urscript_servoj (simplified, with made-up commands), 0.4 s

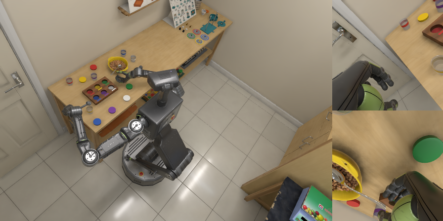R joints 42 40 -46 115 37 -69 -136, 564 -133 84, 95 29 -11, -15 13 -98, 27, tips 15 26 124, 21 67 126, 4 68 125, -12 68 122, -27 70 109. L joints 102 86 -90 114 81 -67 25, 447 391 164, -1 0 -100, -100 9 1, 26, tips 15 -26 125, 24 -67 126, 6 -67 126, -10 -40 66, -21 -39 60. Torso joints 338. Base. Camera -354 731 1551, 23 -50 -83, -76 -63 18
right: servoj([0.7366, 0.6945, -0.8093, 2.0098, 0.6396, -1.2050, -2.3710])
right: rq_move(184)
right: set_thumb([0.015, 0.026, 0.124])
right: set_index([0.021, 0.067, 0.126])
right: set_middle([0.004, 0.068, 0.125])
right: set_ring([-0.012, 0.068, 0.122])
right: set_little([-0.027, 0.070, 0.109])
left: servoj([1.7784, 1.4984, -1.5672, 1.9853, 1.4124, -1.1695, 0.4366])
left: rq_move(185)
left: set_thumb([0.015, -0.026, 0.125])
left: set_index([0.024, -0.067, 0.126])
left: set_middle([0.006, -0.067, 0.126])
left: set_ring([-0.010, -0.040, 0.066])
left: set_little([-0.021, -0.039, 0.060])
set_torso([0.338])
set_base([0.000, 0.000, 0.0000])

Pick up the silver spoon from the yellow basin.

right: servoj([0.7721, 0.6130, -0.8470, 1.8664, 0.6130, -1.1534, -2.4082])
right: rq_move(185)
left: set_thumb([0.015, -0.026, 0.124])
left: set_index([0.024, -0.068, 0.126])
left: set_middle([0.006, -0.068, 0.126])
set_base([0.000, 0.000, 0.0005])
